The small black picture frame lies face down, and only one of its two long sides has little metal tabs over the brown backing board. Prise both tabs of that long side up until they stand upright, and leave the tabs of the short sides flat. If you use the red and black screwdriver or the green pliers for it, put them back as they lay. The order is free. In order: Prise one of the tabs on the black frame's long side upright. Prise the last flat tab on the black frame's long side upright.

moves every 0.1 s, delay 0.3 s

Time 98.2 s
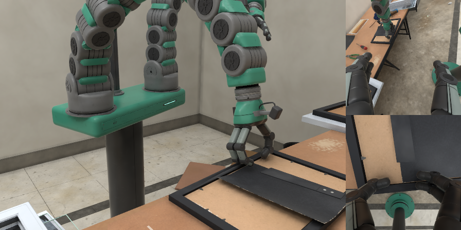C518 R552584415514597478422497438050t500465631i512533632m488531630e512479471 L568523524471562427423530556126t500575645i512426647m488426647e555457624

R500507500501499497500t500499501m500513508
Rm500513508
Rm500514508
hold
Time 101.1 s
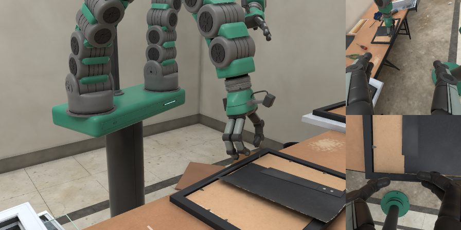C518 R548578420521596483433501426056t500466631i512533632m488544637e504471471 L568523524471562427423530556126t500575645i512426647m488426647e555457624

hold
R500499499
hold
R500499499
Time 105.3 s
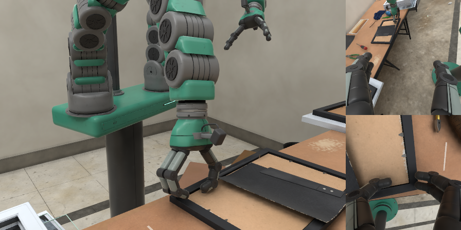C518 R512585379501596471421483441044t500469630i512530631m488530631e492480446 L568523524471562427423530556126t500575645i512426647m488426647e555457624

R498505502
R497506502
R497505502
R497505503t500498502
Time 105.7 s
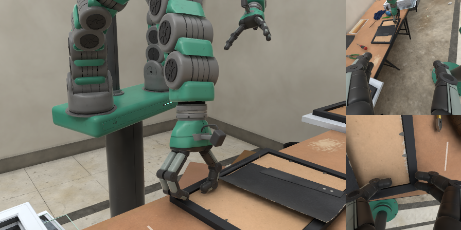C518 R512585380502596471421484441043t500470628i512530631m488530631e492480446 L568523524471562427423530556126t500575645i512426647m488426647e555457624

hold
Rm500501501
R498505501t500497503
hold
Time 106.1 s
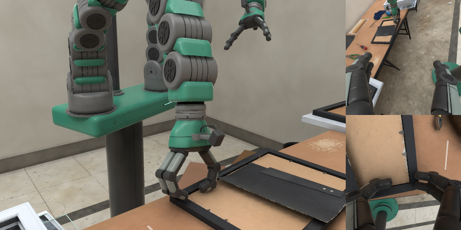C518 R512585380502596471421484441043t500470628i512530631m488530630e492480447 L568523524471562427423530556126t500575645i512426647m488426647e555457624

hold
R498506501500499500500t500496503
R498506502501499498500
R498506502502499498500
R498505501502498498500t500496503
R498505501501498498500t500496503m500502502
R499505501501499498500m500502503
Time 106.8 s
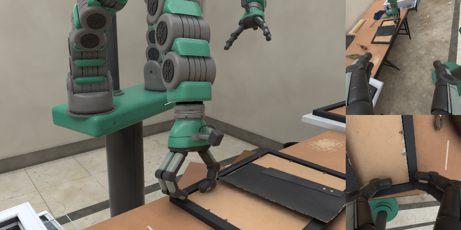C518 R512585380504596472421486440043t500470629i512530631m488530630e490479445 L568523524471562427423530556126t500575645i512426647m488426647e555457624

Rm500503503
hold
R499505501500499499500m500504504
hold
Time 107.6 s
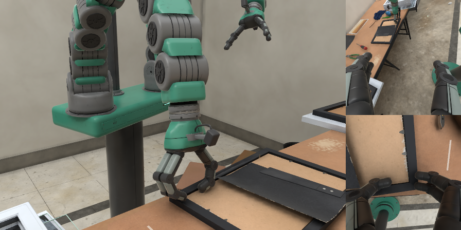C518 R511585380508596474422490438043t500469631i512530631m488528629e487478444 L568523524471562427423530556126t500575645i512426647m488426647e555457624

R499504501502498497500t500497500m500506506
R500504501502498497500t500496500m500504504
R500504501502498497500t500500498i500498499m500501502
Rt500503498i500497499m500499501
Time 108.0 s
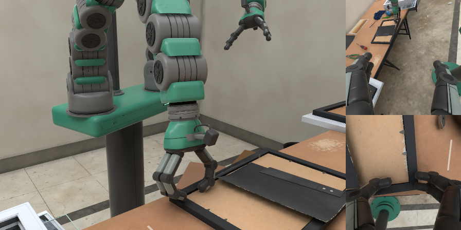C518 R511585381509596475422492438043t500469631i512530631m488528629e486478443 L568523524471562427423530556126t500575645i512426647m488426647e555457624

hold
Rm500499502
Rt500499500i500503501m500503504
Ri500503501m500504504
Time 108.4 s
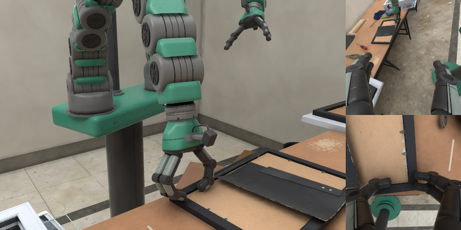C518 R511585381512597477423494437043t500468630i512528630m488528628e484477442 L568523524471562427423530556126t500575645i512426647m488426647e555457624

R500503501501500497500m500504505
R500503500501499496500m500504505
R499503500502499496500m500504505
R499503500502499497500m500505506
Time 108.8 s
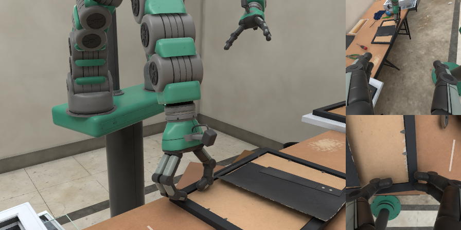C518 R511585381512597477423495436042t500470629i512529630m488528628e484477441 L568523524471562427423530556126t500575645i512426647m488426647e555457624

R500503500502499496500m500506506
R500503501502499496500m500507506
hold
Rm500508506
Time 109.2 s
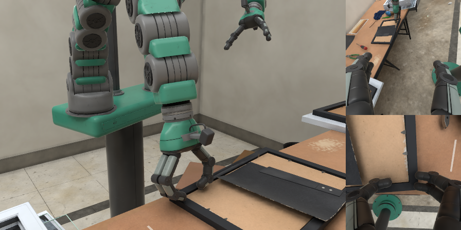C518 R511585381516596479424498435043t500469629i512530631m488528628e481477440 L568523524471562427423530556126t500575645i512426647m488426647e555457624

hold
Rm500508506
R499504500m500509506
R499499500
R500494499t500498500i500502500m500512506
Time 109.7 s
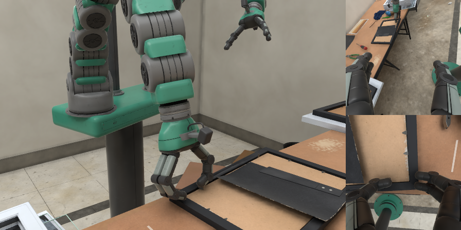C518 R511584381519596480425501434043t500469630i512530631m488528630e479476439 L568523524471562427423530556126t500575645i512426647m488426647e555457624

R501491498498501503500t500497502i500503502m500513506
R503492498496503507500
R504495498495504509500t500498501i500502501m500498498
R504500498495504509500m500493496
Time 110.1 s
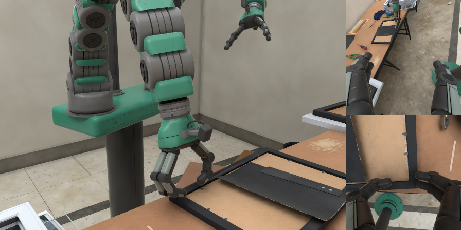C518 R511583381519596480424501434048t500468630i512531631m488536635e478475439 L568523524471562427423530556126t500575645i512426647m488426647e555457624

R503504498495503507500m500493496
R502507499497502505500
R500507499m500498499
R500506500
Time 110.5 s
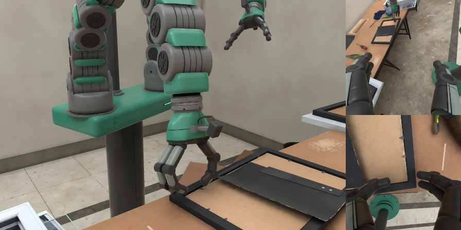C518 R512581380505596473422487439052t500466631i512533632m488536634e488476445 L568523524471562427423530556126t500575645i512426647m488426647e555457624

hold
hold
hold
hold
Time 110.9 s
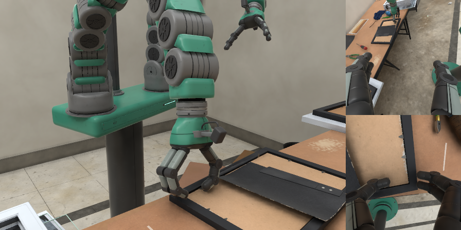C518 R513584380502596472422484440051t500466631i512533632m488534632e492479446 L568523524471562427423530556126t500575645i512426647m488426647e555457624

hold
R500501500
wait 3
R499501501
R499501502
R498501502
R498501502
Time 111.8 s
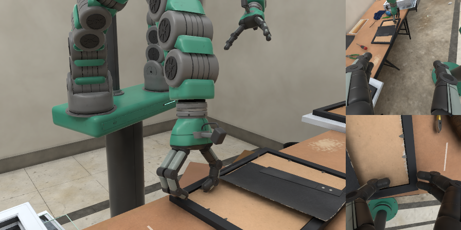C518 R513584380502596472422484440051t500466631i512533632m488533632e492479446 L568523524471562427423530556126t500575645i512426647m488426647e555457624

R499502501
R499503501
R499504500t500500501
R499505500
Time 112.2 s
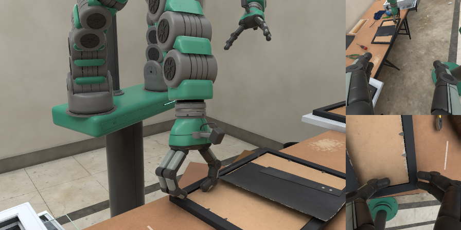C518 R512584380502596472422484440050t500466631i512533632m488533632e491479447 L568523524471562427423530556126t500575645i512426647m488426647e555457624

R499506501
R498508501t500499502
R498508502m500499500
R497509502t500499503
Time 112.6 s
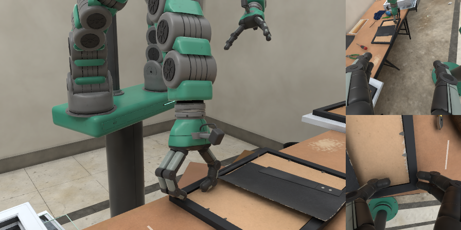C518 R512585381503596472421484440050t500467630i512533632m488534632e491479447 L568523524471562427423530556126t500575645i512426647m488426647e555457624

R497509503
R496508503t500498504m500498501
hold
Rt500497504
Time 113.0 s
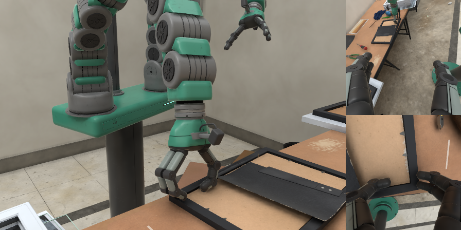C518 R512585381503596472421485440050t500467629i512533632m488534631e491479447 L568523524471562427423530556126t500575645i512426647m488426647e555457624

Rt500497504m500498501
hold
Rt500496504m500497501
R498509502500498500500
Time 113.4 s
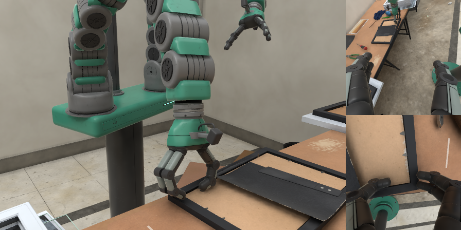C518 R512585381503596472421485440049t500467630i512533632m488534632e491479447 L568523524471562427423530556126t500575645i512426647m488426647e555457624

R498510502500497499500t500496504
R498510502501497499500t500496504
R498509502501498499500t500496504
R498509502501498498500m500498502
R498508502501498498500t500495504
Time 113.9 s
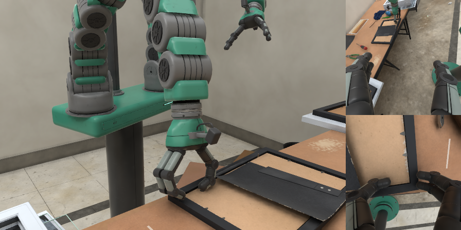C518 R511585381506596473422488439049t500467631i512533632m488533631e489478446 L568523524471562427423530556126t500575645i512426647m488426647e555457624

R498509502501498499500
R499509502m500499503
hold
Rt500495503
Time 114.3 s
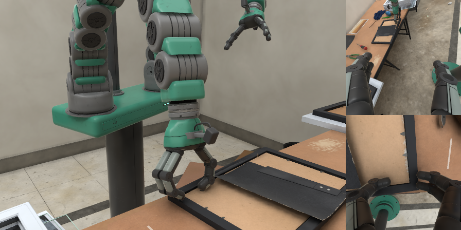C518 R511585381508596474422490438049t500466632i512533632m488532631e487477444 L568523524471562427423530556126t500575645i512426647m488426647e555457624

Rm500500504
R499509502501498499500t500495502
R499508502501498498500
R499508502502498497500
R499508502502497497500m500501505
R499508502502497497500t500495501
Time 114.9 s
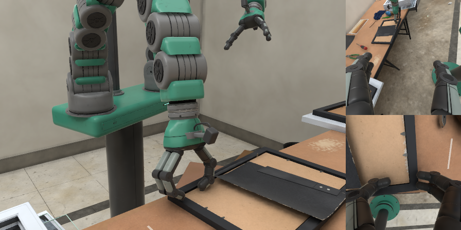C518 R511585382509596475423491437049t500466632i512533632m488532631e487477444 L568523524471562427423530556126t500575645i512426647m488426647e555457624

R499508502502498497500
R500508502t500496500m500503506
Rm500504506
R500508502501499498500
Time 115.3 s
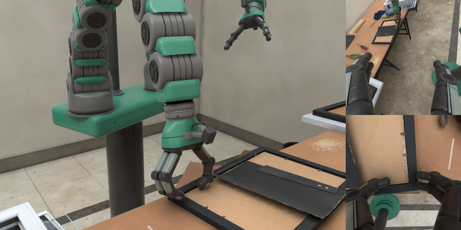C518 R511585382512597477424493436050t500465633i512533632m488531630e484477443 L568523524471562427423530556126t500575645i512426647m488426647e555457624

Rt500497499m500505507
Rt500498499m500506507
Rm500507507
hold
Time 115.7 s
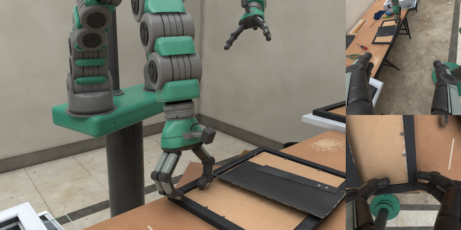C518 R511585382512597477424494435050t500465632i512533632m488531630e484476442 L568523524471562427423530556126t500575645i512426647m488426647e555457624

R500508502m500508507
R500507502502498497500t500499500m500509508
R500507502502498496500
R500507502502498496500t500499499m500510508
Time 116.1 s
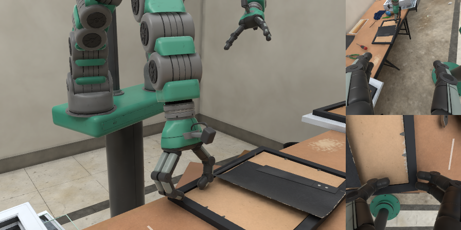C518 R511585382512597477424494435050t500465631i512533632m488531630e484476442 L568523524471562427423530556126t500575645i512426647m488426647e555457624

R500507502503498496500m500510508
R500507502503498496500t500499499m500511508
R499508501502498495500
R499508501502498496500m500511508
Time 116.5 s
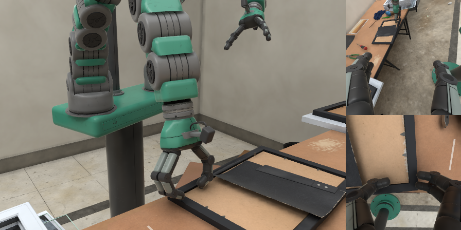C518 R511584382514596478425496434050t500465631i512533632m488531631e482476442 L568523524471562427423530556126t500575645i512426647m488426647e555457624

hold
Rm500512508
Rt500501500
Rm500513507
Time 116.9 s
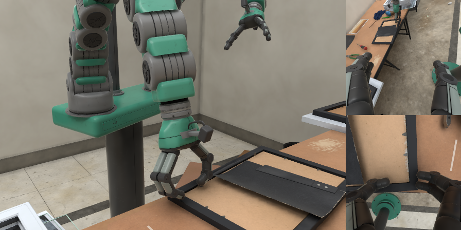C518 R511584382517596480426498433051t500465631i512533632m488532631e480475440 L568523524471562427423530556126t500575645i512426647m488426647e555457624

hold
R500509501501499497500
R499509501501497497500t500501500m500514507
R499509501502496498500
R499509501502496498500
R499509501501496498500m500514507
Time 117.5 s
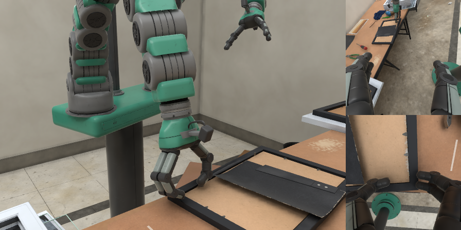C518 R511584382517596480426499432050t500465631i512533632m488532632e479475440 L568523524471562427423530556126t500575645i512426647m488426647e555457624

R499509501501495498500
R498509501501495498500
R498510501501495498500m500514507
R499510501
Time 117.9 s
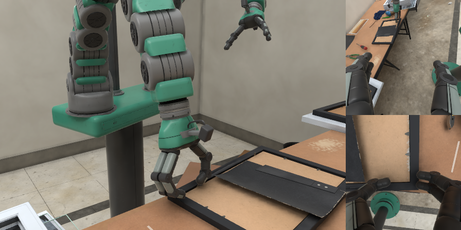C518 R511584383518596481429499429050t500466631i512533632m488533632e478475439 L568523524471562427423530556126t500575645i512426647m488426647e555457624

Rm500515507
hold
hold
R499510501m500515506
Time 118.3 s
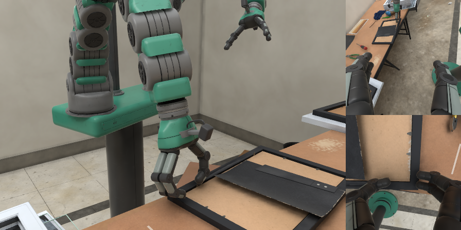C518 R511584383520596482432500426050t500466631i512533632m488533632e477475439 L568523524471562427423530556126t500575645i512426647m488426647e555457624

R499509501501497499500t500500501
R499504501m500516506
R499497501
R495490504
R491485509m500502500
R484481517m500489495
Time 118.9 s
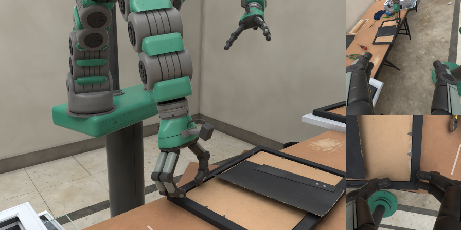C518 R511583383519596482434500425051t500466631i512533632m488535634e477475439 L568523524471562427423530556126t500575645i512426647m488426647e555457624

R481483520t500500499m500487494
R486488514m500490496
hold
hold
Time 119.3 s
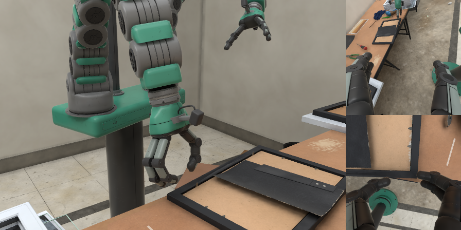C518 R506577388521596483434501425054t500466632i512533632m488540635e472470443 L568523524471562427423530556126t500575645i512426647m488426647e555457624

Rt500500501
R499498500t500498503i500504505m500503504
R496486504t500494509i500509512m500506510
R491473509t500485514i500514514m500514514
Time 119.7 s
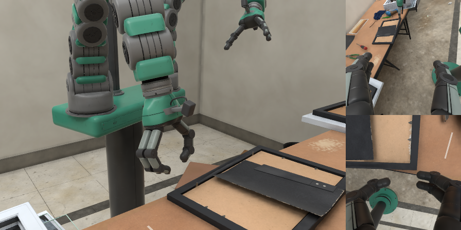C518 R504575391521596483434501424050t500466631i512533632m488533632e469466446 L568523524471562427423530556126t500575645i512426647m488426647e555457624

R484462516t500483512i500512509m500512510
R477458522t500481507i500513504m500514505
R472458527t500482501i500518501m500518501
R470464529t500481500i500517501m500517501
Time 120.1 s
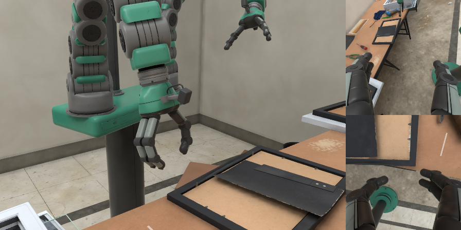C518 R501568393521596483434501424071t500456642i512545644m488544644e467462449 L568523524471562427423530556126t500575645i512426647m488426647e555457624

R471471529t500486500i500520500m500520500
R474479526t500492501
R483488516t500496500
Rt500496499
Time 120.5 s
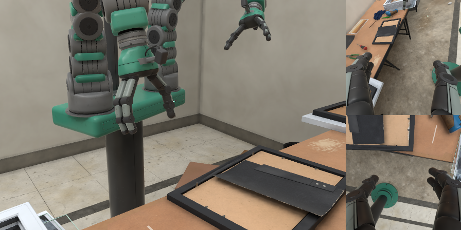C518 R490552404521596482434500424113t500433646i512564647m488563647e457450463 L568523524471562427423530556126t500575645i512426647m488426647e555457624

Rt500497499
hold
hold
hold
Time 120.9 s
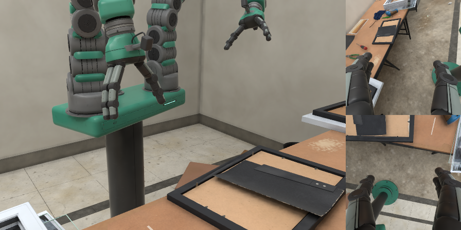C518 R484548410521596483434501424126t500426646i512574646m488574646e451445471 L568523524471562427423530556126t500575645i512426647m488426647e555457624

R500499499
hold
R500499499
hold
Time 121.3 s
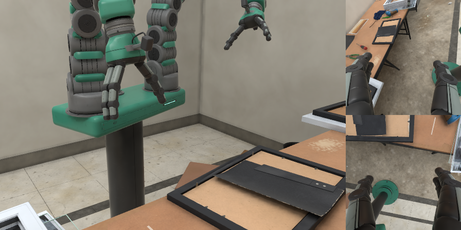C518 R484548410521596483434501424126t500425645i512574646m488574646e451445471 L568523524471562427423530556126t500575645i512426647m488426647e555457624

hold
hold
hold
hold
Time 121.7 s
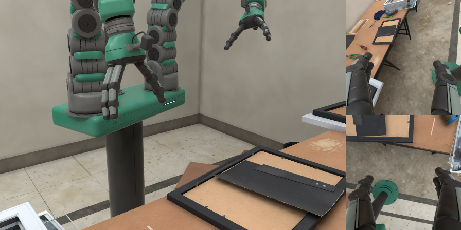C518 R484548410521596483434501424126t500425645i512574646m488574646e451445471 L568523524471562427423530556126t500575645i512426647m488426647e555457624

done
